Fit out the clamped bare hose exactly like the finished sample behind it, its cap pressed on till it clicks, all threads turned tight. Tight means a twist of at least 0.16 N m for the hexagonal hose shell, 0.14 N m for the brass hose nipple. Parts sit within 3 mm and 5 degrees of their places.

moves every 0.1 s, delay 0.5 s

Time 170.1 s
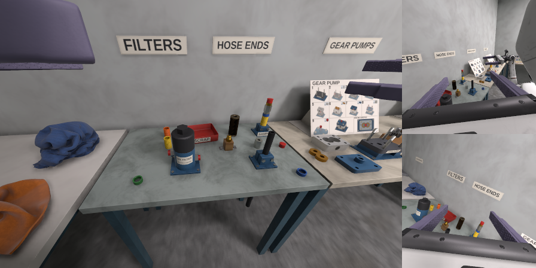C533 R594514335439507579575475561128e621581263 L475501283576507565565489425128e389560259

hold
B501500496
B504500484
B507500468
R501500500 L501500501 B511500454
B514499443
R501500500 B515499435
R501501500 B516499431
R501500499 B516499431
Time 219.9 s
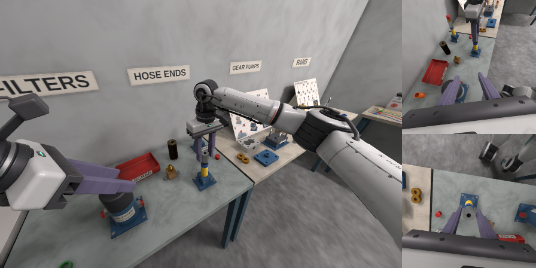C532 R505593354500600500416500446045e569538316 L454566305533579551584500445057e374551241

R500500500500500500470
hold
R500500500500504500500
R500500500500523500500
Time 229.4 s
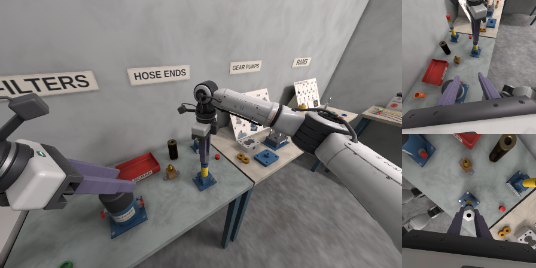C532 R505594354500600500548500588030e569540316 L454566305534579551584500445057e374551240

R501500498500553500500
R500500498500553500500
R500500498500553500500
R500500498500553500500
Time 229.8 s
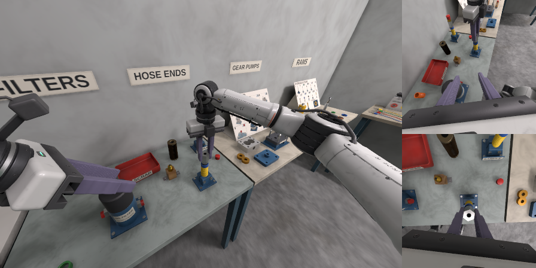C532 R505594354500600500597500526030e569540316 L454566305533579551584500445057e374551240

R500500498500552500500
R500500498500552500500
R500500499500549500500
R500500499500531500500
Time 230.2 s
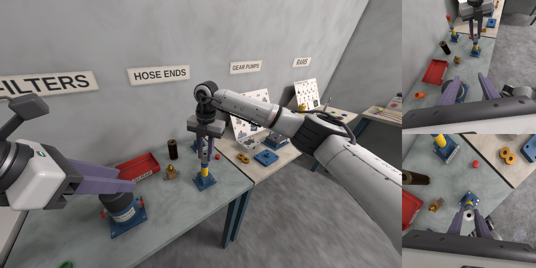C532 R505594354500600500585500448030e569541316 L454566305533579551584500445057e374551240

hold
hold
hold
R499500499500500500515
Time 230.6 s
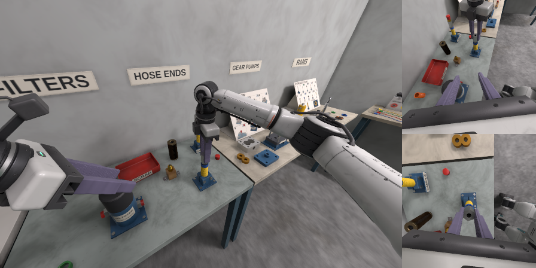C532 R505594354500600500523500403030e568542316 L454566305533579551584500445057e374551240

hold
hold
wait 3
R500500500500488500500
R500500500500466500500
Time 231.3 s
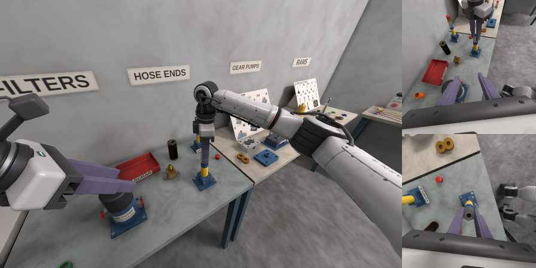C532 R505594354500600500505500400030e568542316 L454566305533579551584500445057e374551240

R501500500500452500500
R501500500500448500500
R500500501500447500500
R500500501500447500500
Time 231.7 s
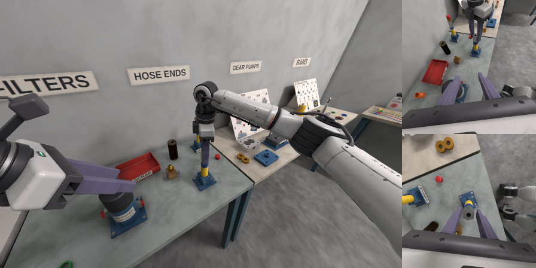C532 R505594354500600500505500400045e568542316 L454566305533579551584500445057e374551241

R500500500500447500500
R500499500500448500500
R500499500500448500500
R500500500500447500500
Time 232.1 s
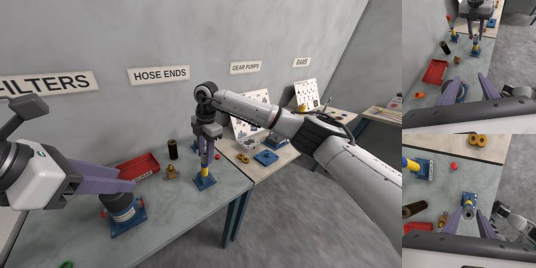C532 R505594354500600500563500422045e569542316 L454566305533579551584500445057e374551241

R500501500500447500500
R500500500500447500500
R500500500500447500500
R500500500500447500500
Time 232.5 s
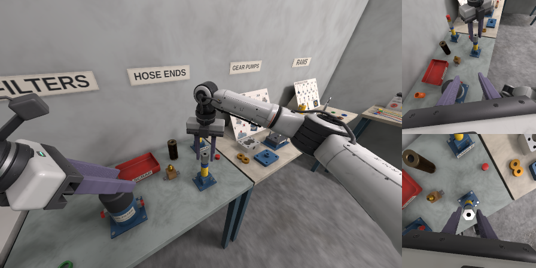C532 R505594354500600500600500492045e569541316 L454566305533579551584500445057e374551241

R500500500499447500500
R500500500499447500500
R500500500500448500500
R500500500500448500500
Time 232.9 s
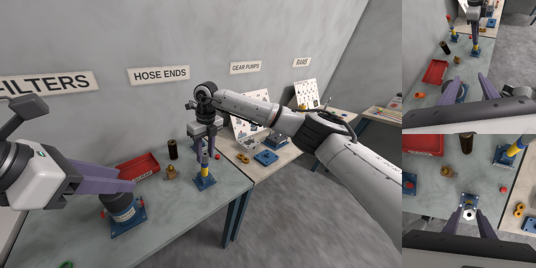C532 R505594354500600500575500566045e569540316 L454566305533579551584500445057e374551241

R500500500500447500500
R500500500500447500500
R500500500500447500500
R500500500500447500500
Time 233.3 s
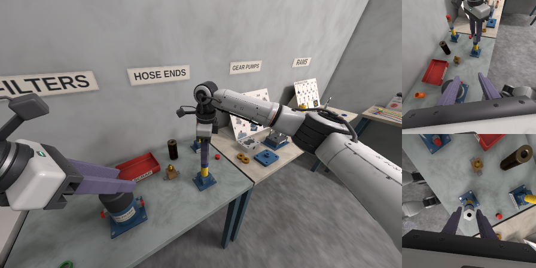C532 R505594354500600500504500600045e569539316 L454566305533579551584500445057e374551241

R500500500500447500500
R500500500500447500500
R500500500500447500500
R500500500500448500500
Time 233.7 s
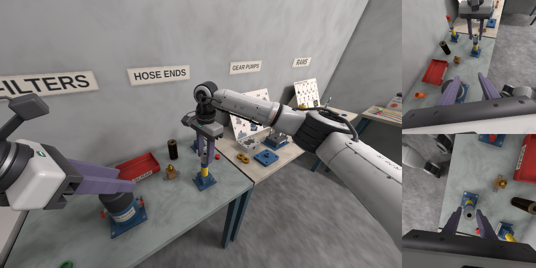C532 R505594354500600500424500565045e569539316 L454566305533579551584500445057e374551241

R500500500500460500500
R500500500500480500500
hold
hold
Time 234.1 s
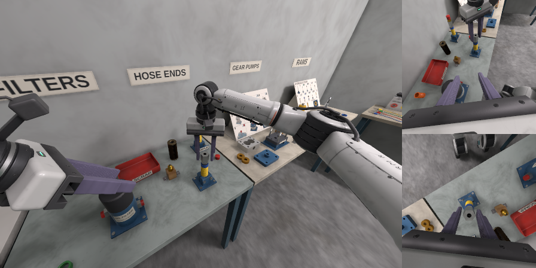C532 R505594354500600500400500500045e569539316 L454566305533579551584500445057e374551241

R500500500500501499460
R500500500500501500460
R500500500500500500460
R500500500500500500463
